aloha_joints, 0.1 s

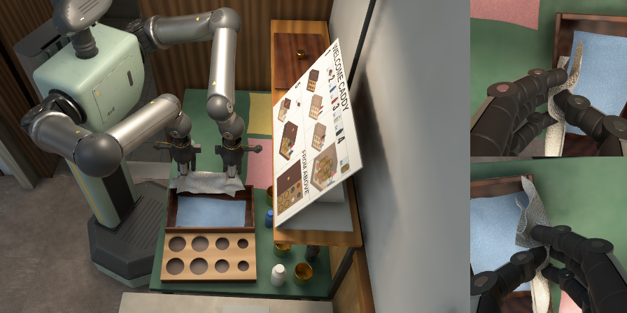R joints 117 21 -108 125 -65 17 79, 388 -35 964, -4 7 -100, -42 90 8, 0, tips 0 -11 143, 23 -6 142, 0 7 148, -23 -2 144. L joints 115 7 -117 91 -70 26 -74, 529 29 960, -3 6 -100, 43 -90 -7, 0, tips 0 14 143, 23 8 143, 0 -4 148, -23 7 143. Torso joints 703. Base. Camera 908 -696 2065, -28 55 -78, 89 45 0
[2.015, 0.124, -2.043, 1.580, -1.221, 0.453, -1.285, 0.00, 0.000, 0.014, 0.143, 0.023, 0.008, 0.143, 0.000, -0.004, 0.148, -0.023, 0.007, 0.143, 2.035, 0.363, -1.882, 2.174, -1.130, 0.295, 1.377, 0.00, 0.000, -0.011, 0.143, 0.023, -0.006, 0.142, 0.000, 0.007, 0.148, -0.023, -0.002, 0.144, 0.703, 0.000, 0.000, 0.000]

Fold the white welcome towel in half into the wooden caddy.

[2.056, 0.179, -2.052, 1.667, -1.208, 0.457, -1.269, 0.00, 0.000, 0.002, 0.138, 0.023, 0.008, 0.143, 0.000, 0.009, 0.142, -0.023, 0.007, 0.143, 2.044, 0.317, -1.840, 2.183, -1.129, 0.312, 1.454, 0.00, 0.000, 0.002, 0.137, 0.023, -0.006, 0.142, 0.000, -0.007, 0.142, -0.023, -0.005, 0.143, 0.704, 0.000, 0.000, 0.000]
